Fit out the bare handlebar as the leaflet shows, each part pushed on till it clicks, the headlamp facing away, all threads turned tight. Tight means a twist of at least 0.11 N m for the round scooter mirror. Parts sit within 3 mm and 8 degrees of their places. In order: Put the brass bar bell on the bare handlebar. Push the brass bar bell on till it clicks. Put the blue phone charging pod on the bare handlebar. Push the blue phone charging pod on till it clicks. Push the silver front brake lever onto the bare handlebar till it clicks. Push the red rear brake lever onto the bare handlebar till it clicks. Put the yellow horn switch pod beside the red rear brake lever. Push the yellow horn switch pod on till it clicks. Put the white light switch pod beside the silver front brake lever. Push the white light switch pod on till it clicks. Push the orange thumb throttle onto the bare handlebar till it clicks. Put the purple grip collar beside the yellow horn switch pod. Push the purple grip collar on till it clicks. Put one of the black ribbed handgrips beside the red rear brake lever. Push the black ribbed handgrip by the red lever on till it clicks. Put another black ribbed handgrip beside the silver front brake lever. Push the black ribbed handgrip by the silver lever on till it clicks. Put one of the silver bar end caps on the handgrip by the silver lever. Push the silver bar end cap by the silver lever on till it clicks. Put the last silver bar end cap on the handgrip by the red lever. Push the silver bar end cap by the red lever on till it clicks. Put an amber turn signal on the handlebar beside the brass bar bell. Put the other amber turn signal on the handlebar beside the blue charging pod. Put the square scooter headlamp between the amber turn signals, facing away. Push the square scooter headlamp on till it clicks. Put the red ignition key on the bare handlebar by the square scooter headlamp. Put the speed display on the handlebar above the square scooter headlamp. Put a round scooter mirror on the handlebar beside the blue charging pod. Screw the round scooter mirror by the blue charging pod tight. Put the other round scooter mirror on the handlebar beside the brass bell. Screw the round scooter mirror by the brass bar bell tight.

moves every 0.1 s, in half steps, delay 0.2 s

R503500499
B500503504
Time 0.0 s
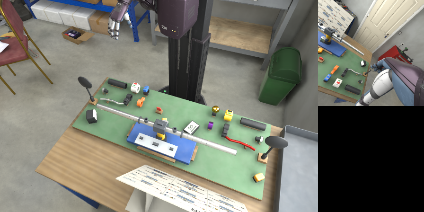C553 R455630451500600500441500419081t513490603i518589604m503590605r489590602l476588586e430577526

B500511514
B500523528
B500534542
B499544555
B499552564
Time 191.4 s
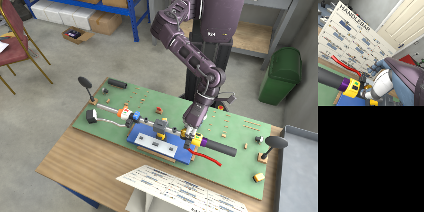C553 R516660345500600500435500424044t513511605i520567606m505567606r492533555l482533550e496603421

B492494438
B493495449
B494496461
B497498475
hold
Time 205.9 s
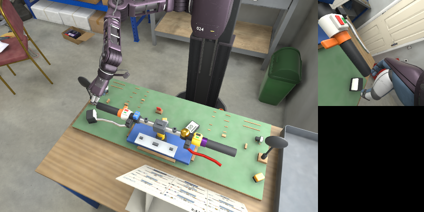C553 R427674393468594514457500410047t512511604i513572605m504568605r492534555l482533550e452616473

Ri510491500
R525500490i511490500
R505500498i511490500
R497500501i511489499
R502500501i509490499
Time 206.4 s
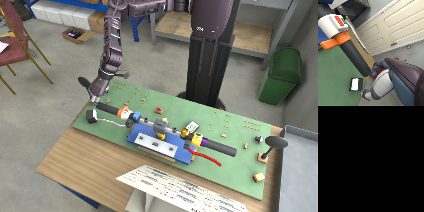C553 R426674393468594514457499410046t513511604i514571605m504568606r492534555l482533550e452616473

Ri507492499
Ri506493499
Ri505494499
hold
Ri504496500
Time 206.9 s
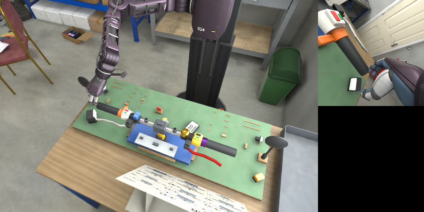C553 R424674393468594513459499409043t513511604i522565605m505568606r492534555l482533550e451617474

Ri504497500
R527502495
R536502488i503498500
R548504483
R554504479i503498500
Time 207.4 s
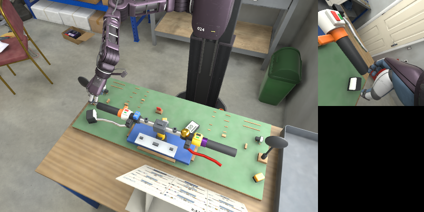C553 R425673394468594513458499409043t513511604i521566605m505568606r492534555l482533550e451616474

R554502479
Ri506497500
Ri509496500
Ri510495500
Ri511494500
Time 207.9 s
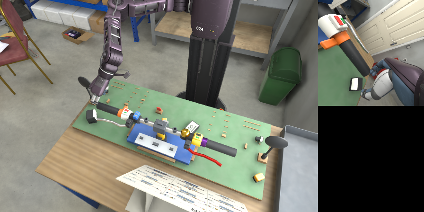C553 R427674393468594514456499410045t513511604i514569605m505568606r492534555l482533550e452616473

R535504481i512493499
R518504491
R498502499i513492499e494500513
R498502499i513493499
Ri510494499
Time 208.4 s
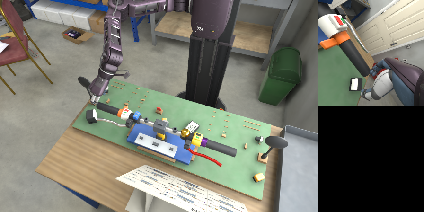C553 R426674393468594514458499409044t513511604i518567605m505568606r492534555l482533550e452616474

R515504496i508496500
hold
Ri507499500
Ri507499500
R515506496i506500500
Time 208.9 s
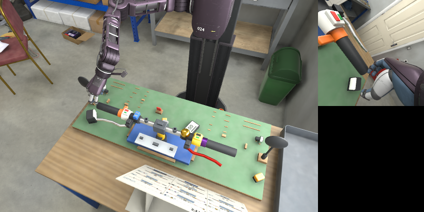C553 R424673394468594513459499409042t513511604i523564605m505568606r492534555l482533550e451616474

R521506492i506501500
R534506489i505502500
R546506482i504502500
R558504476i505503500
R558504475i506503500
R553502476
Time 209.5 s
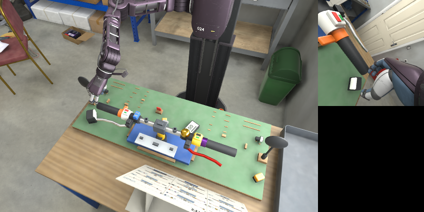C553 R426674394468594514458499409043t513511604i519565605m505568606r492534555l482533550e452616473

R547498476
Ri513501500
Ri514501499
Ri515501499
R529496481i516501499
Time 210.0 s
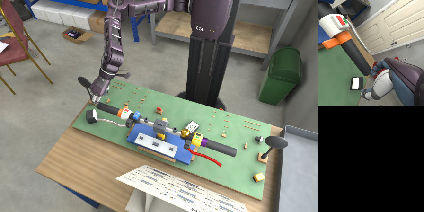C553 R428674394468594515456500410044t513511604i514567605m504568606r492534555l482533550e452616472

R506496492i517501500
R495496496i517501500
R501498494i515502500
Ri512503499
R516504490
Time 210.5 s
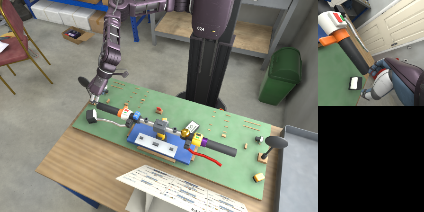C553 R425673394468594514458499409043t513511604i522564605m505568606r492534555l482533550e451617474

Ri509506499
R518504491i508507500
R510504494i507507500
R501502498500494496500i506508500
R496504498492496483500i505508500
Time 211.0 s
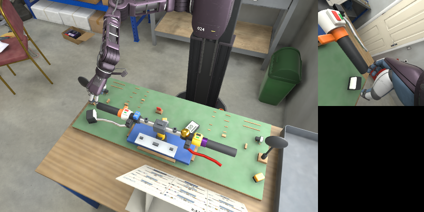C553 R424673394468594513459499409043t513511604i524564605m505568606r492534555l482533550e451617475

R496504500487496467500i504509500
R496506500484496459500i503510500
R496504498482498458500i502510500e493514514
R499504497483498461500i500509500
R500502496484498464500i500509500
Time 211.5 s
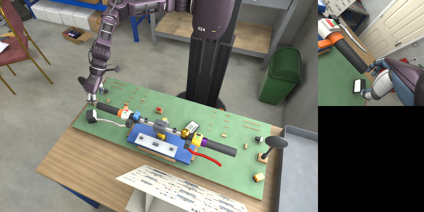C553 R423674395489599504461500408043t513511604i526566605m505568606r492534555l482533550e449619479

R504502495490500475500i499509500
R512500494
R524498491i500503500
R533498487i499502499
R542498482i501500499
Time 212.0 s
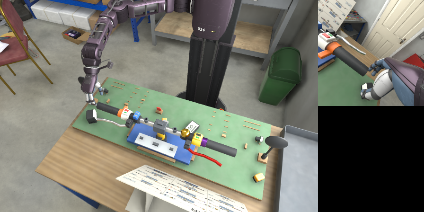C553 R424675394510599496460500408047t513511604i521573606m505568606r492534555l482533550e449622481

R547498480
R543498480i505498500
R539498483i508497501
Ri509495501
Ri511494501
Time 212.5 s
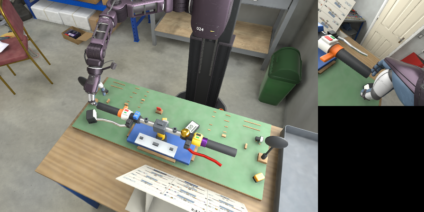C553 R427675393509599495457500410047t513511604i513573604m504568605r492534555l482533550e449621481

Ri511492501
Ri512491501
Ri512491501
Ri513490501
Ri513489500
R526500488i514488500m501501500
R509500495i515487500
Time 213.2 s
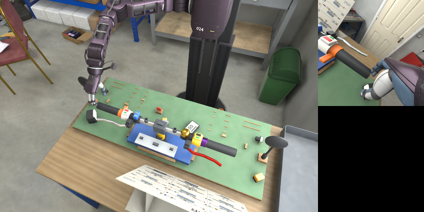C553 R427675393509600495456500410046t513511604i513572605m504567605r492534555l482533550e449621480

R496500503i514487499
R492500507i512487499m501500500
R497500507
Ri505489498
Ri502490498
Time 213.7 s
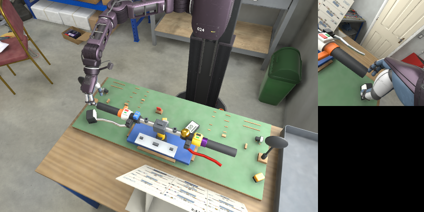C553 R423675393509599495459500409044t513511604i525567605m505568605r492534555l482533550e449622480

Ri501493499
Ri500498500
R512498499500496500500i500499500
Ri500501500
Ri500502500
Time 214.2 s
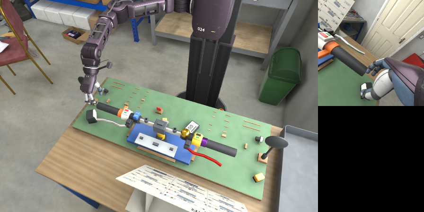C553 R423675394510599496460500408041t513511605i525561605m505568605r492534555l482533550e449623481

Ri500503501
R506496501i500504501
R500482504i500504501
R494466508500500500500i499504500
R491466518499502502500i499504500e496480518
R497476530501504503500i497502500
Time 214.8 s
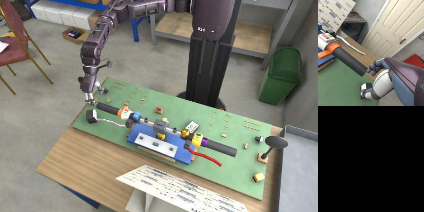C553 R423672395510599496461500408043t513511605i523565606m505568605r492534555l482533550e448622481

R508494544501506503500i497501500
R519510558501508503500
R528526575503514504500
R534532587503516504500
R529530584503516504500
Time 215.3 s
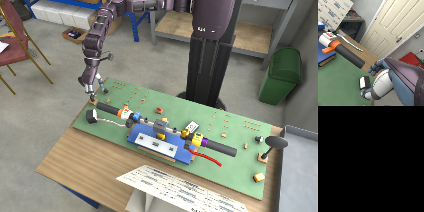C553 R423671404507600496456499410044t513511604i520568605m505568605r492534555l482533550e446619490

R517528577503516504500
R497534567505514504500
R480546566505514504500
R462560566505516504500
R455568563505516504500
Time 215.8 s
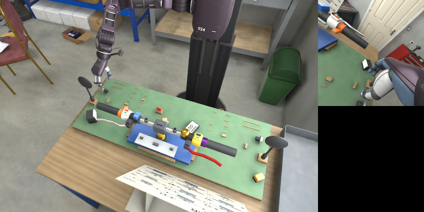C553 R426679424503600497444499417044t513511604i520568605m505568605r492534555l482533550e445623510

R462566548503512504500
R475554530501508503500
R490532513
hold
hold
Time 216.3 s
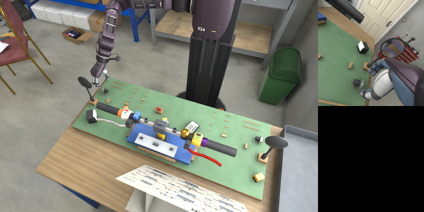C553 R417695436500600499436500423044t513511604i520568605m505568605r492534555l482533550e446627516

hold
hold
hold
R502498496
hold
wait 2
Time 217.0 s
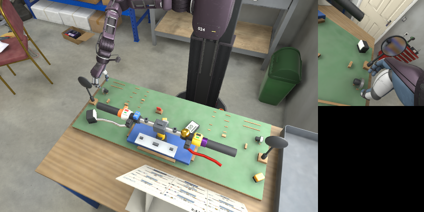C553 R417695436500600499436500423044t513511604i520568605m505568605r492534555l482533550e446627516

hold
Rt500498500i499503500m500496498
Rt500491501i497510501m499482490
Rt500484500i495517500m499472474
Rt500482499i494517498m500475466
Rt500487498m501487472
Ri498504498
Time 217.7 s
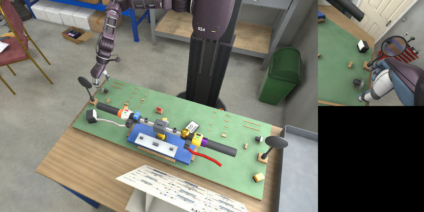C553 R417695436500600499436500423053t512496605i515585606m504540581r492534555l482533550e446627516

Ri499503499m501498494
Rm500500495
Rt500505501i499494500
R499494497500492500500t500511501i500488501
R497490496500482500500t500515501i500487501
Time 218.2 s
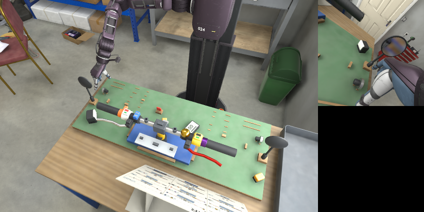C553 R417695436500600499436500424058t512491604i513586605m505536563r492534555l482533550e446627516

R496490494500472500500t500512500i500488500
R496494494500468500500t500510500i500495500
R496502494500468500500t500505500i500496500
R500508496500472500500t500506500i500495500
R501508498500482500500t501520497i502480497m500500498r500500499l500500498e497496492
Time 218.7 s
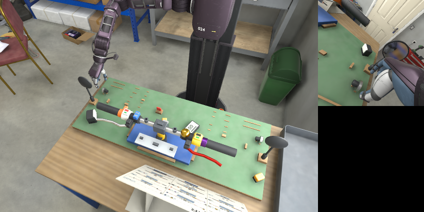C553 R416694435500600499452500412034t512508605i513571605m505537563r492534555l482533550e446627516

Rt501508499i501491499m500500499r500499500l500500499
Rt500496500i500505500m500500501l500500501
R504500500m500500501r500500501l500500501
hold
hold
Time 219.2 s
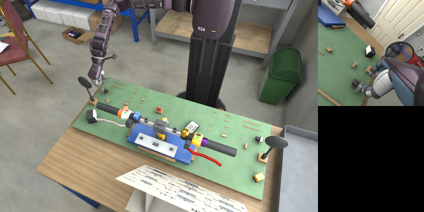C553 R415695434501600499461500408025t513513604i513566605m505537562r492533555l482533550e446626514

hold
R506526501
R508550502
R505562503
R502550501
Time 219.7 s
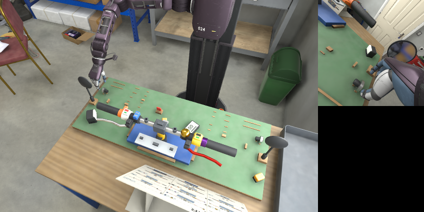C553 R416700435501600500461500408030t513510604i513568605m505537562r492534556l482533550e445627513

R502530501
hold
R504500500
hold
hold
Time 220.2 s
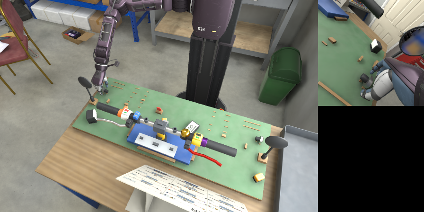C553 R416707435501600500461500408030t513510604i513568605m505537562r492534556l482533550e445629510

R503500499t500506500i500495500
R502502501
Ri500495500
Rt500504500i500496500
Rt500504500i500496500
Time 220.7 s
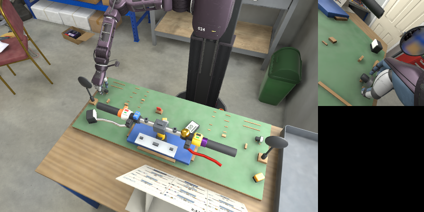C553 R416708435501600500461500408023t513515604i513564605m505537562r492534556l482533550e445630510

Rt500504500i500496500
Rt500504500i500496500
Rt500501500i500499500
Rt501508498i501492498m500500499r500500499l501500499
R504494500t501516496i502484496m500500497r500500497l501500498
R505476498t501520494i502480494
R509454495m500500497l501500498
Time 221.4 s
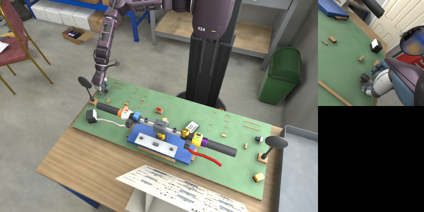C553 R416708435501600500461500408016t513519604i513560605m505537562r492534555l482533550e445630510

R515428487t502521494i502480494m500500497r500500498l500500498
R523408480t502520494r500500498
R529398472m500500497r500500498l500500498
R529398467r500500498
R527404462
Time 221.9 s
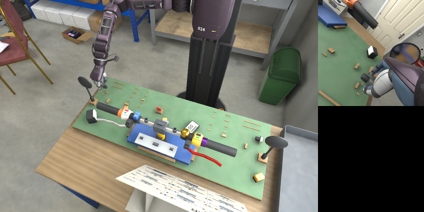C553 R419692432500600499461500408015t512520604i512559605m505537557r492534551l482533547e446626514

R524414458m500500498r500500498l500501498
R520438458e499474469
R513458458e498476466
R504484458m500501499r500501499l500501499e499482460
R497504454
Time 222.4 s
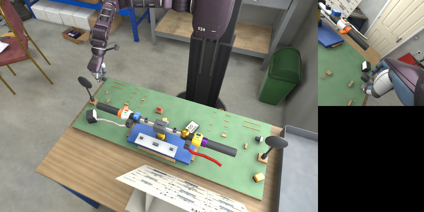C553 R424672422501600500461500408015t512520604i512559605m505537554r492534549l482534544e445620509

R487522443
R479534432
R473536425499500502500m500500499r499501499
R473528421
R476514420
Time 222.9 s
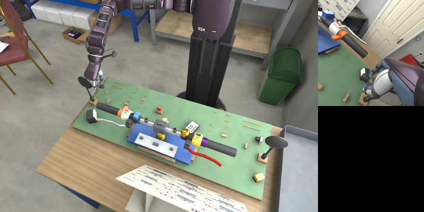C553 R421675408501600500461500408016t512520604i512559605m505538553r492534548l482535543e446620492

R483502428
R497498445
R509496467
R511496485
hold
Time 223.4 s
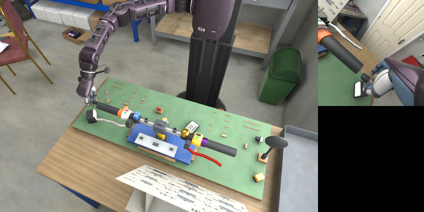C553 R417678392501600500461500408016t512520604i512559605m505538552r491535547l482535543e451624474

hold
hold
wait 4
R503498504t501520494r500501499
hold
hold
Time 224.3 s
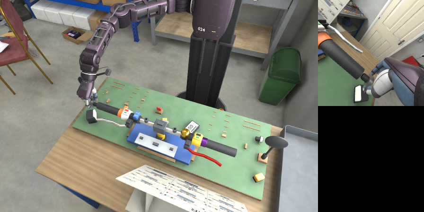C553 R418678390500600499461500408016t512520604i512559605m505538552r491535547l482535543e452624473

hold
R506498501
R507498499500502500500
R507498499
R509498500
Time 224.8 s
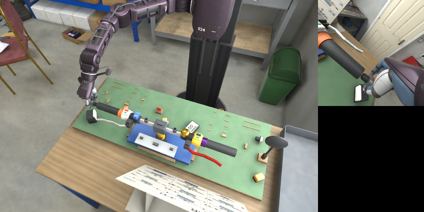C553 R418678390500600499461500408015t512520604i512559605m505538552r491536547l482535543e451624473

R509498500
R510498498
R513498495
R518498495
R520498496e501490498
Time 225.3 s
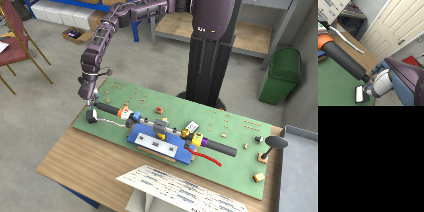C553 R420678389500600499460500408015t512520604i512559605m505538552r491536547l482535543e452623473

R520498496
R515496496
hold
hold
R504498502
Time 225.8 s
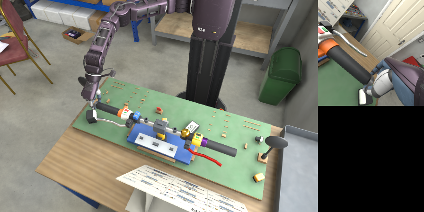C553 R423678388500600499460500408015t512521604i512559605m505538552r491536547l482535543e452622472

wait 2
Rt500510498i502489498
Rt500499500i500499500
Rt500498500i500502500
Rt500496500i500504500
Rt500491500i500507500m500499502r500500501l500500501
Rt501492500i501507500m500499506r500497503l500499503
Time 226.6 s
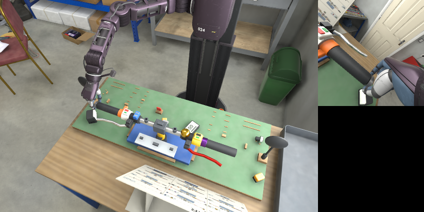C553 R423678388500600499460500408019t512519604i512562605m505538552r491536547l482535543e452622472

Rt501495500i501504500m500499507r500498505l500499502
Rm500499506r500499503l501499504
R499498502i500499500m500500504r500500502l500500503
R490498506m500501503r500501503
R486498511m500501502
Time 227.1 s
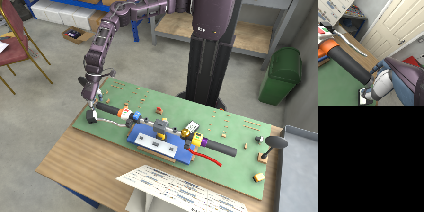C553 R423678388500600499460500408029t512511604i513568605m505536560r491534551l482534547e452622472

R482498516r500500503l500500501
R491498520
R503498526500498500500
R515496529
R518496526
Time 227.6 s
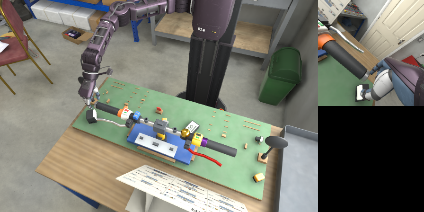C553 R420678391500600499460500408029t512511604i513568605m505537562r491534555l481534549e451622474

R521498517
R520498505
R521498497
R527498490
R533498487
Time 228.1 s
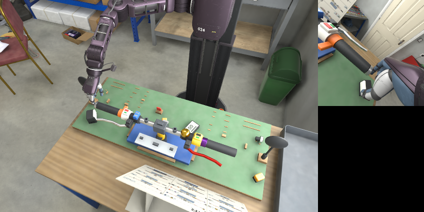C553 R423678395500600499461499408029t512511604i511568605m505537562r491534555l481534549e449621481

R541498484
R543500483i503497500
R540500481i504495500
hold
Ri504493501
